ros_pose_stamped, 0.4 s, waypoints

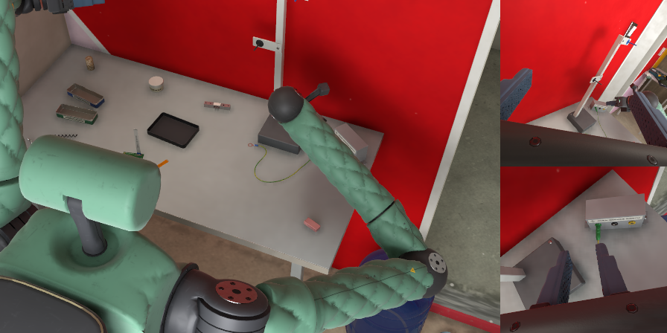R 798 -170 155, 63 -20 -75, -41 -91 -10, 28. L 710 393 468, 64 -77 -7, -74 -64 20, 110. Camera -444 -506 1423, 61 26 -75, 39 -92 0
right_pose: {position: {x: 0.7978, y: -0.1696, z: 0.1546}, orientation: {x: 0.911, y: -0.214, z: 0.351, w: 0.028}}
right_gripper: {position: 0.0280}
left_pose: {position: {x: 0.7095, y: 0.3929, z: 0.4683}, orientation: {x: 0.691, y: -0.242, z: 0.585, w: 0.350}}
left_gripper: {position: 0.1100}

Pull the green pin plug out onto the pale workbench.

right_pose: {position: {x: 0.8110, y: -0.1749, z: 0.0990}, orientation: {x: 0.904, y: -0.289, z: 0.301, w: 0.097}}
left_pose: {position: {x: 0.7096, y: 0.3929, z: 0.4684}, orientation: {x: 0.690, y: -0.243, z: 0.585, w: 0.350}}
